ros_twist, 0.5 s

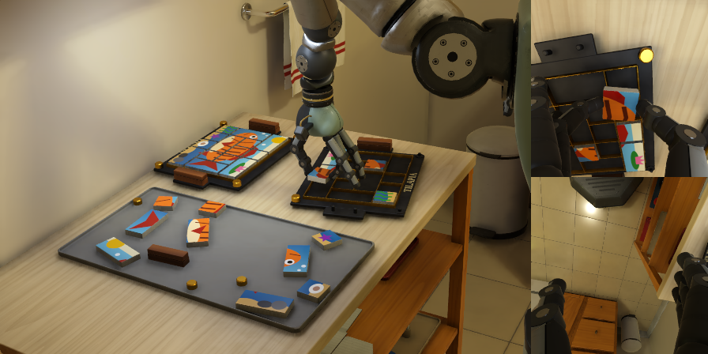R 405 72 1057, 0 0 -100, 0 100 0, 126, tips 0 -75 145, 23 74 147, 0 74 147, -23 74 147. L 368 497 912, -1 -1 -100, 29 96 -2, 36, tips 0 28 145, 23 -87 141, 0 -25 146, -23 -78 145. Base. Camera -1057 203 1632, 86 25 -45, 25 -97 -6

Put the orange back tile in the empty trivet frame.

right_twist: {linear: {x: 0.001, y: 0.000, z: 0.000}, angular: {x: 0.00, y: 0.00, z: 0.00}}
right_gripper: {position: 0.126}
right_thumb: {thumb_x: 0.000, thumb_y: 0.000, thumb_z: 0.000}
right_index: {index_x: 0.000, index_y: 0.000, index_z: 0.000}
right_middle: {middle_x: 0.000, middle_y: 0.000, middle_z: 0.000}
right_ring: {ring_x: 0.000, ring_y: 0.000, ring_z: 0.000}
left_twist: {linear: {x: 0.144, y: -0.058, z: 0.000}, angular: {x: 0.00, y: 0.00, z: -1.44}}
left_gripper: {position: 0.021}
left_thumb: {thumb_x: 0.000, thumb_y: 0.000, thumb_z: 0.000}
left_index: {index_x: 0.000, index_y: 0.000, index_z: 0.000}
left_middle: {middle_x: 0.000, middle_y: 0.000, middle_z: 0.000}
left_ring: {ring_x: 0.000, ring_y: 0.000, ring_z: 0.000}
cmd_vel: {linear: {x: 0.000, y: 0.000}, angular: {z: 0.000}}
